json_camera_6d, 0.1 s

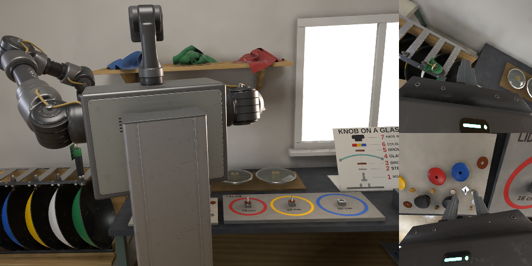R 16 273 1406, 5 96 26, 98 -10 19, 35. L -455 -27 1454, -14 51 85, 97 -11 23, 0. Base. Camera 1497, -5 -96 -26
{"right": {"position": [0.016, 0.273, 1.406], "rotation": [-0.213, -0.242, 0.946, 0.976, -0.102, 0.194], "gripper": 0.035}, "left": {"position": [-0.455, -0.027, 1.454], "rotation": [-0.208, -0.852, 0.480, 0.968, -0.109, 0.226], "gripper": 0.000}, "base": [0.000, 0.000, 0.000]}

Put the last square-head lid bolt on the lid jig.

{"right": {"position": [0.016, 0.279, 1.408], "rotation": [-0.214, -0.243, 0.946, 0.976, -0.101, 0.195], "gripper": 0.028}, "left": {"position": [-0.455, -0.027, 1.454], "rotation": [-0.209, -0.852, 0.480, 0.968, -0.110, 0.226], "gripper": 0.000}, "base": [0.000, 0.000, 0.000]}
